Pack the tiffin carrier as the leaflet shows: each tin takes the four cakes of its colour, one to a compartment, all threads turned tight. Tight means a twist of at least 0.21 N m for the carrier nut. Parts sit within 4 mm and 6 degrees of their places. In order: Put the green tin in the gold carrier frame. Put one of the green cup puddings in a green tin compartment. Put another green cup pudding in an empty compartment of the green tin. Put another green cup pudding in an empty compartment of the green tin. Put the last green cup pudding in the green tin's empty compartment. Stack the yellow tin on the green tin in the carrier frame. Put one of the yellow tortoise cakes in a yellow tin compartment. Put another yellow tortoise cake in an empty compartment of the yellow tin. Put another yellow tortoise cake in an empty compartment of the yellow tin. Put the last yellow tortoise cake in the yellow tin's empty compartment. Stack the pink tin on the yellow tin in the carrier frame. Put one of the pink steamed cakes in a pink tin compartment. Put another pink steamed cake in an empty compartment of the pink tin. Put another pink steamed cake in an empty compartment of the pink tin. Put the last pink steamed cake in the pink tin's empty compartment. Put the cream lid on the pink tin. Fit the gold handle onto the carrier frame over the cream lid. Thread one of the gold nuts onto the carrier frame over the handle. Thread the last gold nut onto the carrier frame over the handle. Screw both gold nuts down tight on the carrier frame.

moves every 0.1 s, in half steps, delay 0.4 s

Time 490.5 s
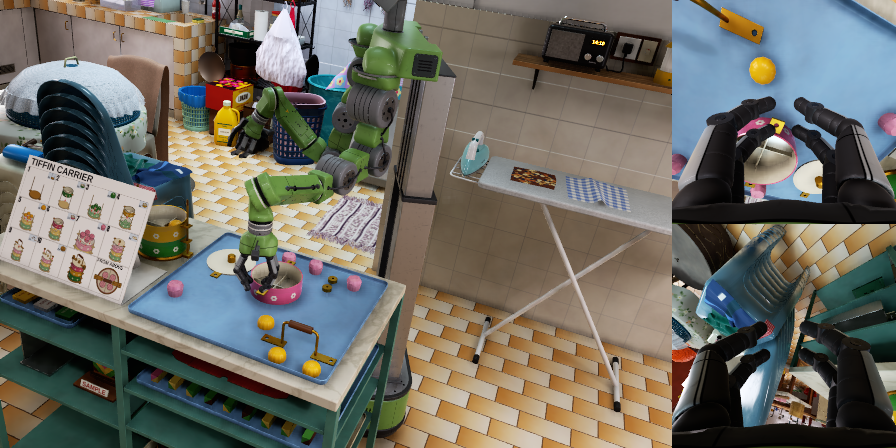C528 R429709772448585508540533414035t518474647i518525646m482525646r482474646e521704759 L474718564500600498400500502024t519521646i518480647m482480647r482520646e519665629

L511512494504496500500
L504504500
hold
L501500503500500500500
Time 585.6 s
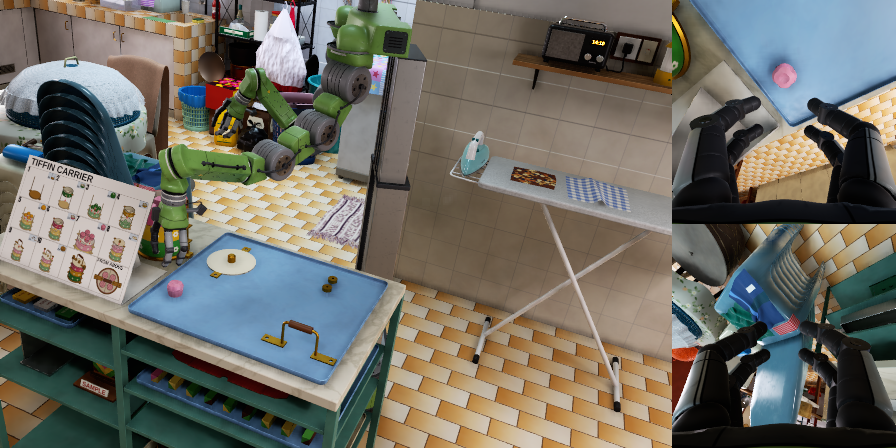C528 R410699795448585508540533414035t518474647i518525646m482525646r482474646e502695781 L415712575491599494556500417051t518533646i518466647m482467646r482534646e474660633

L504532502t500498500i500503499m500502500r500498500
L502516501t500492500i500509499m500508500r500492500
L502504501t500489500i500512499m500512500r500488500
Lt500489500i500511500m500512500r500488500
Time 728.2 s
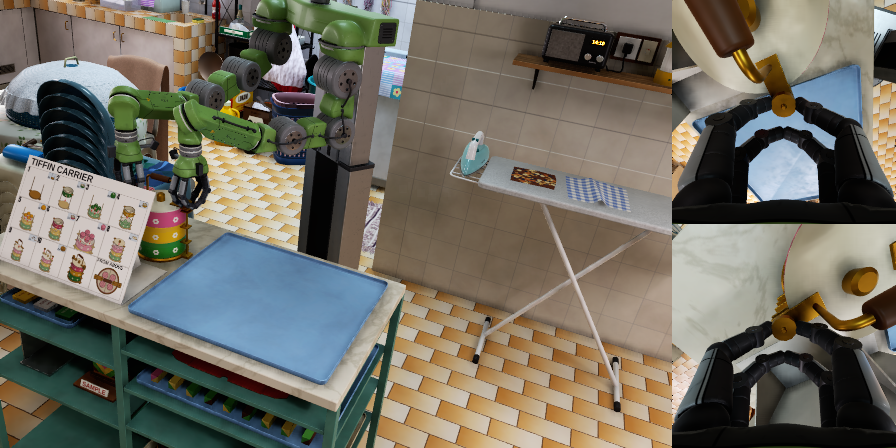C528 R372697640501600500561500421019t519483646i518518646m482505641r482495641e414642705 L419697625501600500569500572020t519517647i518481646m482495641r482505642e481653668

R500498509500534500500 Li500522491
R501498507500524500500 Lm500508496r500492496
Lt500483493i500521491
Lt500484493r500493496
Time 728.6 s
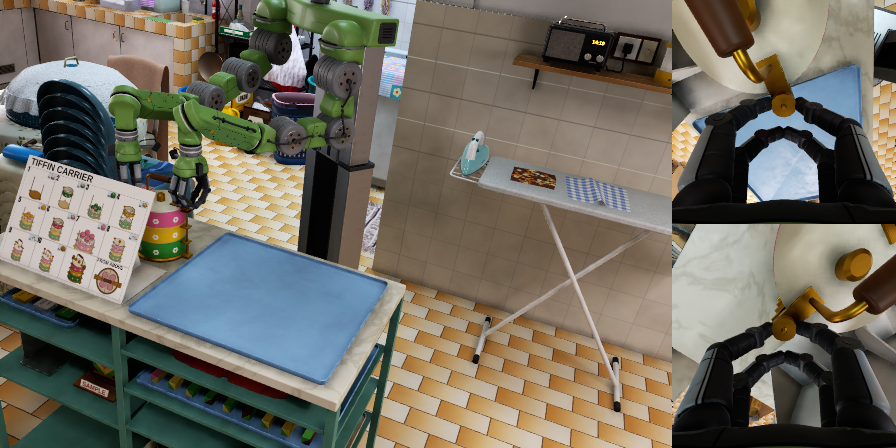C528 R371697641500600500542500409019t517483646i518518646m482505641r482495641e414644706 L419697625501600500569500572020t519517647i518481646m482494642r482505642e481653668

Lt500484494m500507497
Rt502528486i500461478m500477486r500523486 Lt500481492i500525489m500511494r500489494
Rt502525488i500465481m500481489r500519489 L502498501t500472486i500536480m500522486r500478486
Rt502523490i500467484m500483492r500516492 L502498501500502500500t500470484i500538477m500525484r500475484
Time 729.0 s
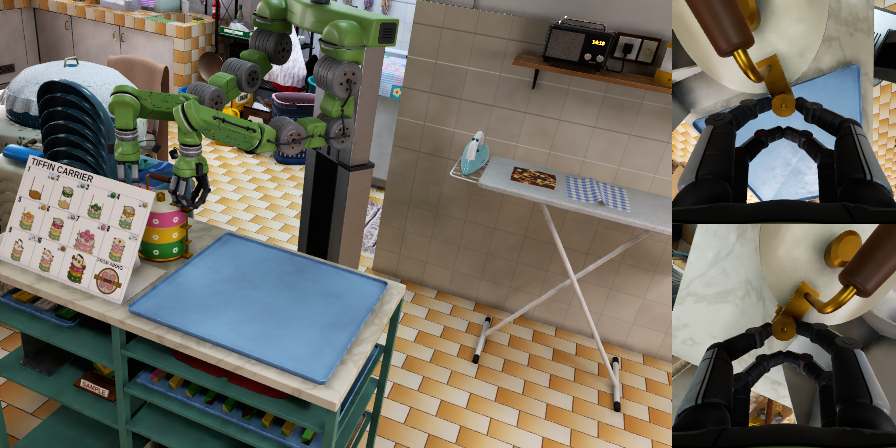C528 R371697642500600500527500404020t517483646i518518646m482505641r482495641e414644706 L419697625500600500569500572020t519517647i518481646m482494642r482506642e481653667

Rt502521491i500470486m500485493r500514493 Lt500469484i500540477m500525484r500475484
Rt501520492i499471487m500487494r500513494 L502498501500502500500
Rt501519492i499473488m500489494r500511494 L502496501500502500500
Rt501518493i499475489m500490495r500510495 L500496500500506500500
R501498503500500500500t501517493i499477490m500492496r500508496 L499498497499516502500
Rt502516494i499478491m500493497r500507497 L497498497499528502500t499471485i500539477m500524485r500476485
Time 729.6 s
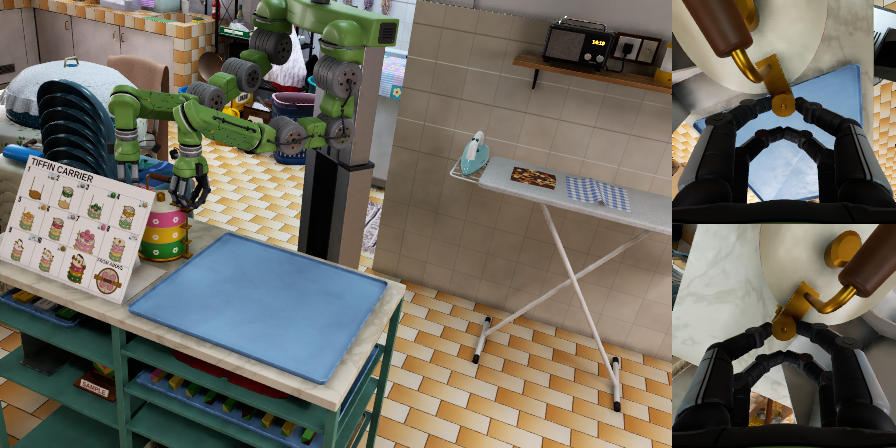C528 R371697642500600500527500404020t517482647i518519646m482505642r482494642e414644706 L419697625501600500570500572019t519517647i518482646m482495641r482505641e481653667

Rt502515494i499478491 L497496497500536500500
Ri499479491m500494497r500506497 L495496498500538500500
Ri498479492 L494498499500536500500
R502498505i498480492 L496498500499534502500
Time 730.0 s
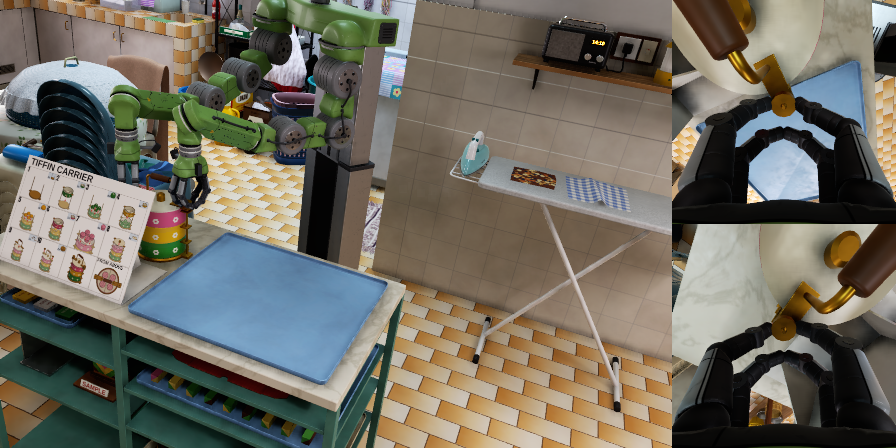C528 R371696642500600500528500404020t517482647i518519647m482505642r482494642e414644706 L419697625500600500574500567019t519517647i518482646m482495641r482505641e480653667

Ri498480492 L498498499499522502500
Ri498479492 L500498500498510499500
Rt501514495i498479492r500506498
Ri498479492
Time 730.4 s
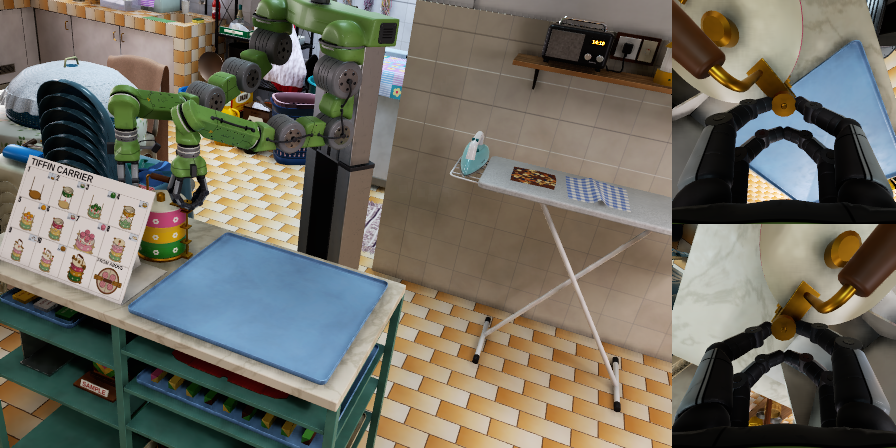C528 R371696642500600500528500404021t518482647i518519647m482506643r482494642e414644706 L418697624501600500589499546020t519517647i518481646m482495641r482505641e480652667

Rt501511496i499484494m500496498r500504498 Lt499477490i500531485m500518490r500482490
Rt500504499i499494498m500499499r500502499 Lt500492497i500511496m500507497r500493497
Rt500499500i500501500m500501500r500500499 Lt500501500i500499500m500499500r500501500
Rt500499500i500501500m500501500r500499500
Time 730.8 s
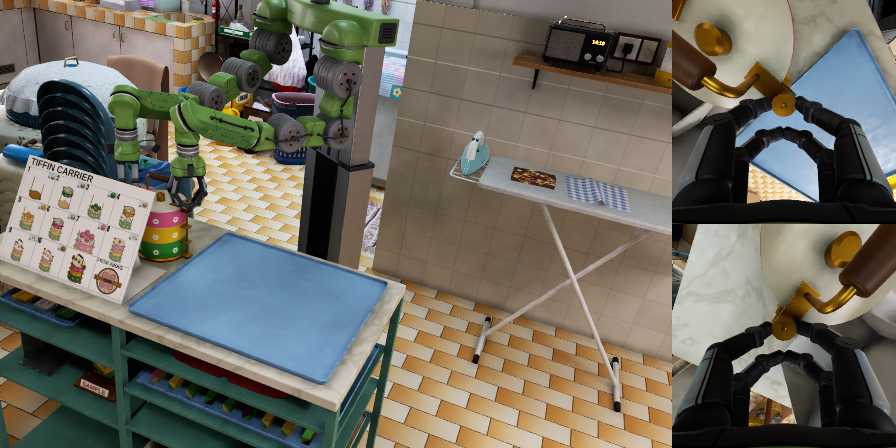C528 R371696642500600500528500404021t518482647i518519647m482506642r482494642e414644706 L417697624501600499593499538020t520517647i518481646m482495641r482505641e479651667

Rt500498500i500501500m500501500r500498500 Lt499501500i500499500m500499500r500501500
Rt500498500i500502500m500502500r500497500 L501498503t499501500i500498500m500498500r500502500
Rt500495499i500505499m500508501r500492501 Lt499505499i500495500m500492501r500508501
Ri500506499m500513502r500488502 Lt499506499i500493500m500487503r500512503
Ri500503500m500513503r500488503 Lt499504499i500496500m500487503r500513503
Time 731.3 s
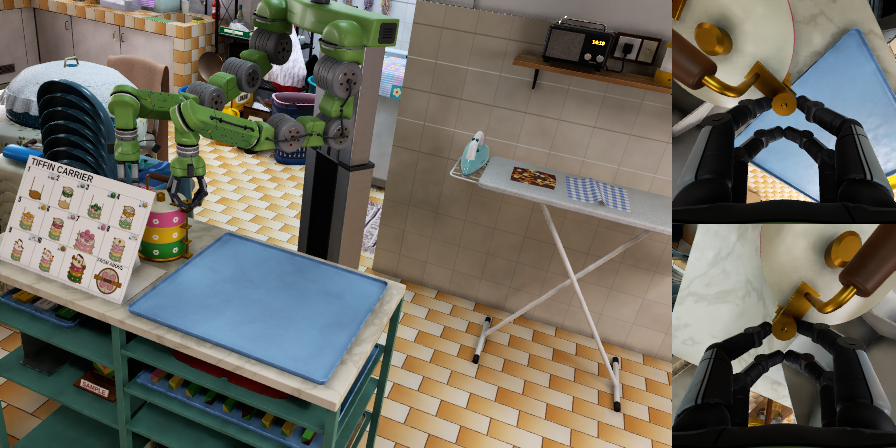C528 R371696642500600500527500404025t518480647i518521647m482507643r482492643e414644706 L417696624501600499593500537025t520520647i518479646m482493642r482507642e479651667

Ri500500501m500509502r500491502 Li500500501m500490503r500510503
Rt501500500i500499500m500506502r500494502 Lt500499500i500502500m500494502
Lr500503501
Ri500499500
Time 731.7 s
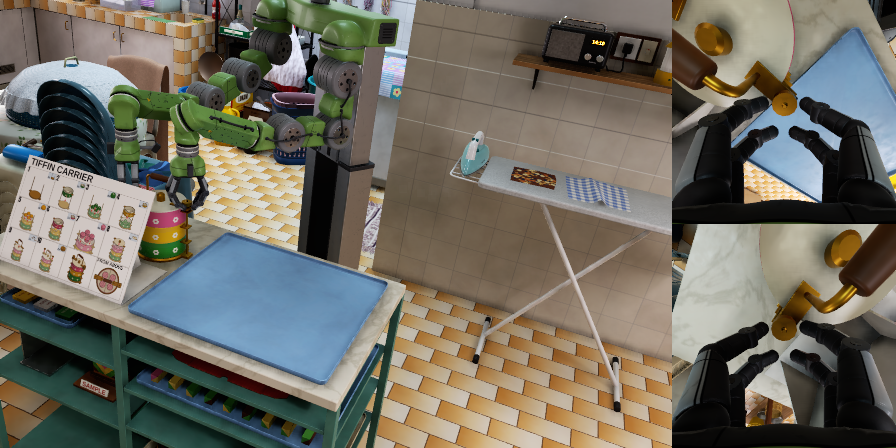C528 R371697642500600500527500404035t518475646i518526646m482517644r482483644e414644706 L417696623501600499593500537035t519525646i518474647m482484644r482516644e479651667

R503496503 Lm500499500r500501500
R503494503t500497500i500503500m500504500r500496500 L501496503t500503500i500497500m500496500r500504500
R503486503 L501486503
R500476504i500502500 L504472502
R495458507m500501500 L507456494
